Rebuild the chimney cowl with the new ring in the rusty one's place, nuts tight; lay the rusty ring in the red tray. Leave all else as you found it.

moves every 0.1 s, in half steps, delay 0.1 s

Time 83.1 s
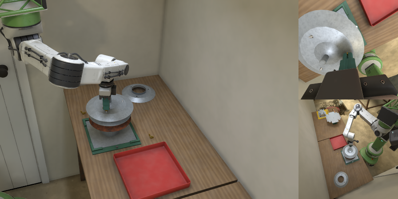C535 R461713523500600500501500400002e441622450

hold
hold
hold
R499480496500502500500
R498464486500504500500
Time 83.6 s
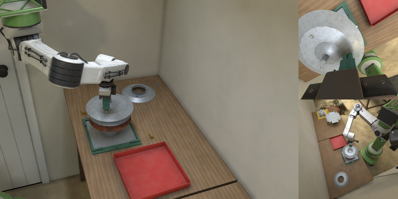C535 R461713523500600500501500400002e441622450

R498462459500508500500
R497470430500512500500
R495488409500514500500
R494510404500514500500
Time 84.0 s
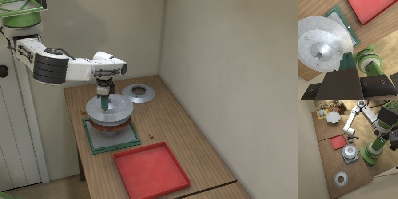C535 R460705512500600500494500400002e431616444

R495536409500516500500
R495558422500516500500
R496578440498514501500
R499590454498514499500
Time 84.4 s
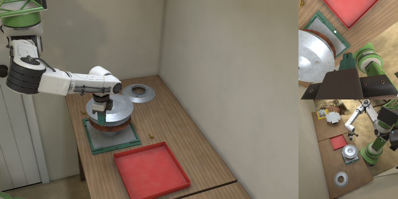C535 R459715494500600500483500402002e415619436

R498596467499514498500
R497598476500514500500e501574496
R498600486500512500500
R500598494500510500500
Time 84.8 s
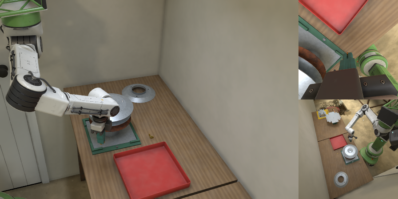C535 R459736487499600500473500404002e413632433

R499586498500508500500
R499572498e507558508
R500560500499502498500e505550509
R498552501e502542508
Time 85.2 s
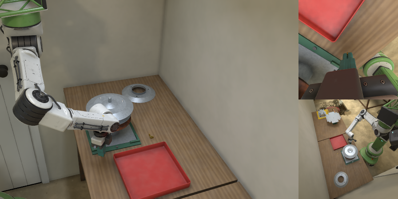C535 R459754487499600500468500405002e415647435

R500534500
R500516500500500500516
R500504500
hold
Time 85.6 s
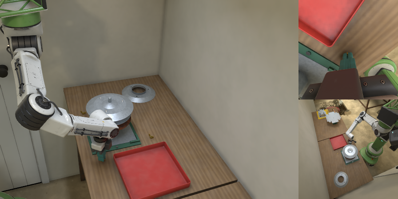C535 R459760487500600500468500405002e416653436

hold
hold
hold
hold
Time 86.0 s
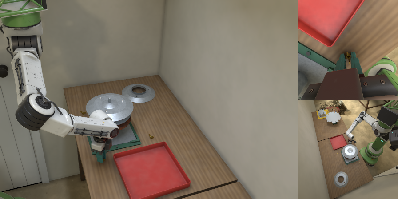C535 R459760487500600500468500405018e416653436

hold
R500478500
R500454500500500500512
R500430500
R500414500e488438489
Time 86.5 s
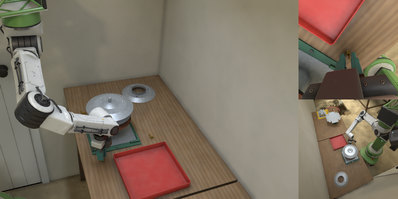C535 R459757487500600500468500405018e416649435

R501404502e487434491
R500400508
R500398515
R501398518e495432504
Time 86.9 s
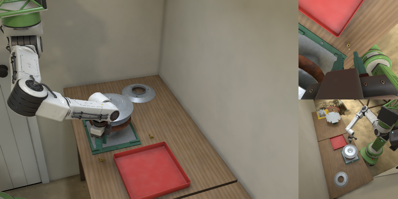C535 R459738487500600500468500405030e413635433

R502400529e497438505
R503404539
R506416555
R507430571
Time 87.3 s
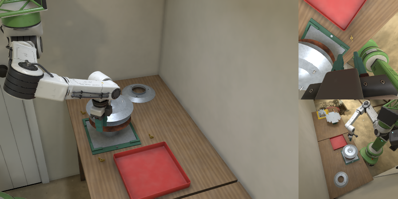C535 R459714493500600500468500405030e413620435

R508454588
R509476598
R510490601
R510498601
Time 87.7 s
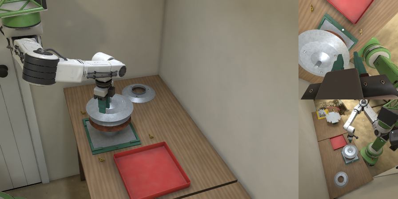C535 R461703511500600500468500405030e427615442

R510500601
R508502596
R505506572
R503512545
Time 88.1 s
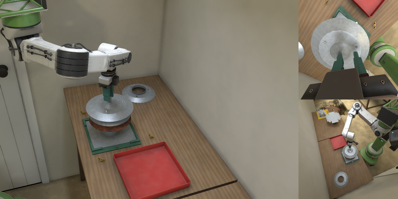C535 R463703530500600500468500405030e447616457

R502510520
hold
hold
R500498500
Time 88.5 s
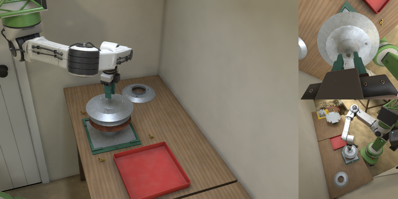C535 R463705539500600500468500405030e452618462

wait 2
R498510501
R498522501
R500530500
R499530498
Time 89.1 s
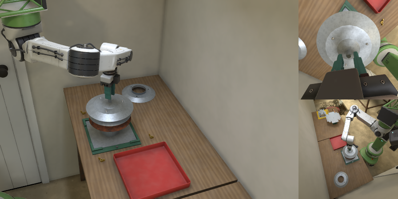C535 R463707539500600500468500405030e453620462

R499528498
R500524500
R500512500
hold
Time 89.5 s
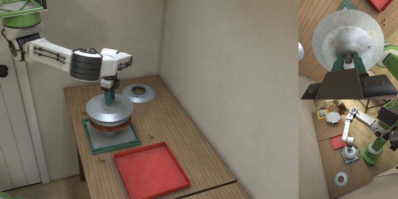C535 R463713539500600500468500405030e454624463

R499500498
R500500500500500500470
hold
hold
hold
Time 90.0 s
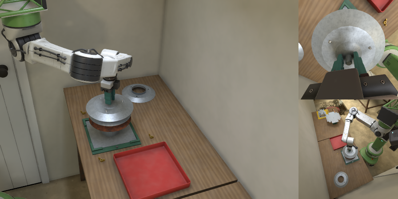C535 R463714539500600500468500405030e454624463

hold
hold
hold
hold
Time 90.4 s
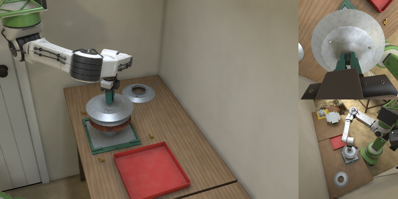C535 R463714539500600500468500405015e454624463

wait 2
R500478500
R502458501
R515444508
R532442517
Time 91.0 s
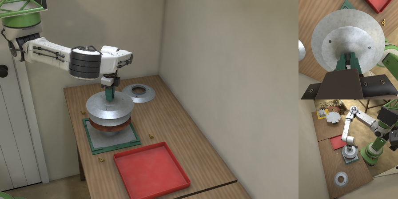C535 R464709539500600500468500405015e453621463

R562458531
R586478541
R599492549
R601496549
